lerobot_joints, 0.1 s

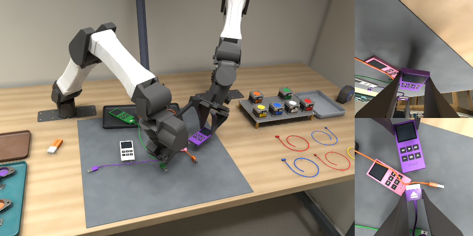R joints 30 40 73 66 60 89, 383 26 63, -24 44 -87, 86 51 3, 25. L joints 27 -8 131 26 74 -26, 323 133 48, 31 -47 -83, 85 53 1, 39. Camera 1041 -236 642, -77 28 -57, 30 95 6
{"right_j1.pos": 29.7, "right_j2.pos": 40.5, "right_j3.pos": 72.6, "right_j4.pos": 66.1, "right_j5.pos": 60.1, "right_j6.pos": 88.7, "right_grip.pos": 34, "left_j1.pos": 27.3, "left_j2.pos": -7.7, "left_j3.pos": 131.5, "left_j4.pos": 25.9, "left_j5.pos": 74.1, "left_j6.pos": -26.4, "left_grip.pos": 52}

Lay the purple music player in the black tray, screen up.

{"right_j1.pos": 29.7, "right_j2.pos": 40.5, "right_j3.pos": 72.6, "right_j4.pos": 66.1, "right_j5.pos": 60.1, "right_j6.pos": 88.7, "right_grip.pos": 20, "left_j1.pos": 27.2, "left_j2.pos": -6.8, "left_j3.pos": 130.3, "left_j4.pos": 26.9, "left_j5.pos": 72.6, "left_j6.pos": -29.4, "left_grip.pos": 38}
